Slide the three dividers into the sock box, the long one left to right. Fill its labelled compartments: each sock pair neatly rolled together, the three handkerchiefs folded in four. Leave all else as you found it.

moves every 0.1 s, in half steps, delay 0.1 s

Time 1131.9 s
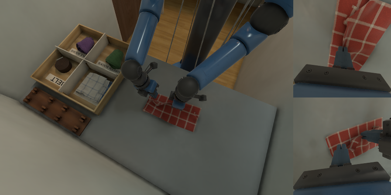C568 R503664323538592498583464458002e504581396 L528672313496599511469509405002e590582350

R508514518514500496500 L503498506523504492500
R507518520514500496500 L503500506523504492500
R505518519515498495500 L503500506523504492500
R503516515515498495500 L503500506523504492500
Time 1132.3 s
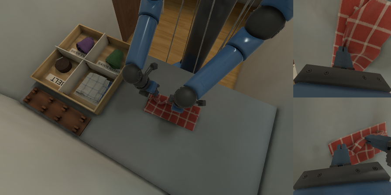C568 R505667327542591508582466455002e503580391 L529672315502596528467528410002e583579343

R502514513514498496500 L501502505522504494500
R501512505512498495500 L500502504519504495500
R500512500510500494500 L501502503517502494500
R498512496509500496500 L500502500515502495500
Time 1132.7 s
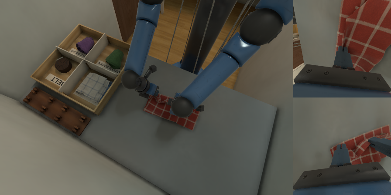C568 R505671328545588516582467452002e500578384 L529673316507590543467542416002e574575335

R497510494509500496500 L499504497513502494500
R495508488509500496500 L498504499512502495500
R494506487509500496500 L498500499509500496500
hold
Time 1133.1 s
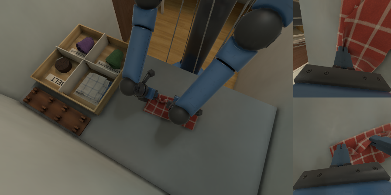C568 R504673326548585523581468450002e496571371 L529673315511586550468551420002e563565323

L502498501
Le497496498
hold
hold
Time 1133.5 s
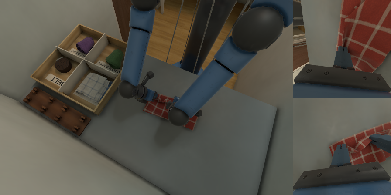C568 R504673326548585523581468450002e495570370 L529673315511586551468551420002e561563321

hold
R495502497 L497502494497500501500e518520517
R491502495499500502500 L494504490494500503500e534536533
R491500495 L497504494491500504500e536534534
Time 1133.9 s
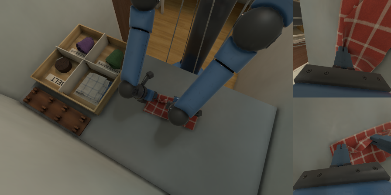C568 R503673326547585523581469450002e495570369 L528674314510587548467549419002e565567325

R495500497 L497500494490500506500
R497500498499502502500 L498500496490500506500
R498500499 L498502496491500504500
R498500499497500501500 L498502496492500502500
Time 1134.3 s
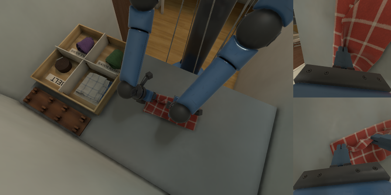C568 R502673325546586522581469450002e494570369 L528674313507591542466542416002e571572331

L499500497492500502510
R500500500500500500500 L502498501494500503507
L503498506496500502513
L502498508
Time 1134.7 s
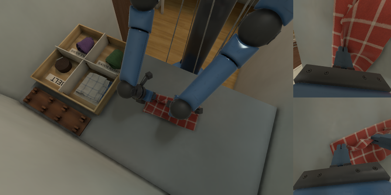C568 R502673325546586522581469450002e494570369 L528674313506593537465537414003e575575335

L502498508497500501519
L504498509
L506498510499500502522
L503496506499500502500
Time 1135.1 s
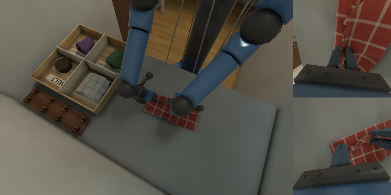C568 R502673325546586522581469450002e494570369 L529673315505593536465535413030e578577338

L501496505497500501500
L499494502495500501500
L501492498494500503500
L501488498492500502500
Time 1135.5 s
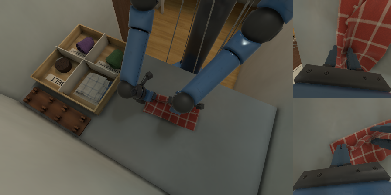C568 R502673325546586522581469450002e494570369 L529672316504594533464532412030e581579342

L499484497491500504503
L498482496491500504500
L498482496494500503500
L499490497496500502500
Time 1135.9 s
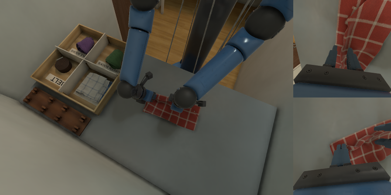C568 R502673325546586522581469450002e494570369 L529668315501596527464525410033e585580345

hold
L500500500
hold
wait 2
L501504503488502500500
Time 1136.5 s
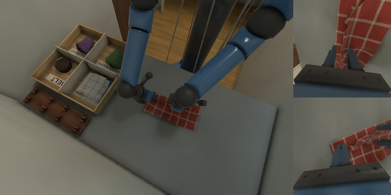C568 R502673325546586522581469450002e494570369 L528668315501597526464525410033e585580346

L502510504478502501500
L504512505473502503500
L502512504475502504500
L502512501482500503500
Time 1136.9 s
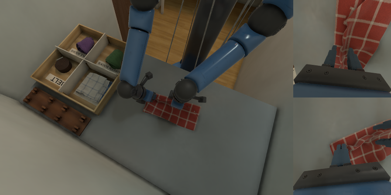C568 R502673325546586522581469450002e494570369 L529670315500599510462510408033e591582352

L502514501489500503500
L502514501493500500500
L500514500493500500500
L498514499494500503500
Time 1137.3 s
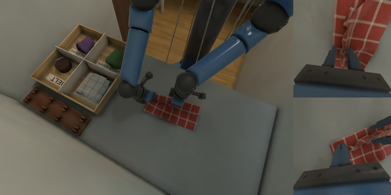C568 R502673325546586522581469450002e494570369 L529673315498600502462501408033e592583354

L502514501494500503500
L502508501
hold
hold
